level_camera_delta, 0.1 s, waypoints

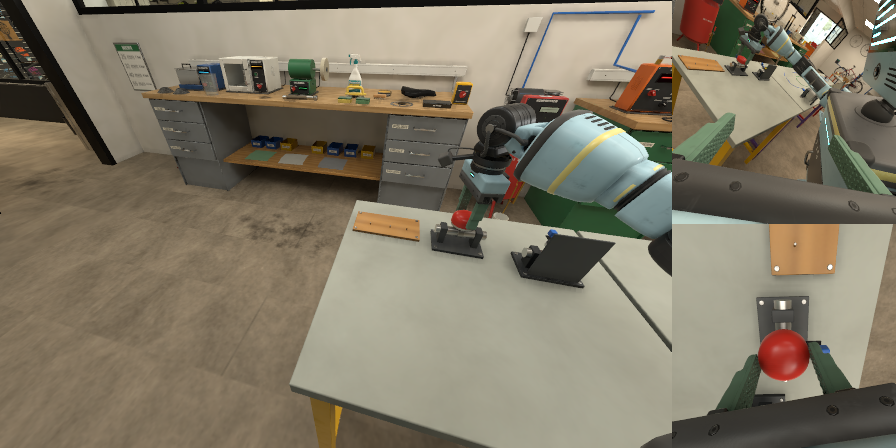R 311 339 468, -1 100 1, 5 -1 100, 57. L -268 116 81, 94 24 23, 31 -38 -87, 110. Base. Camera 431, 0 61 79, 100 0 0

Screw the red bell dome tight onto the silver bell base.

R499500500499610500487 L500500500 B500500500
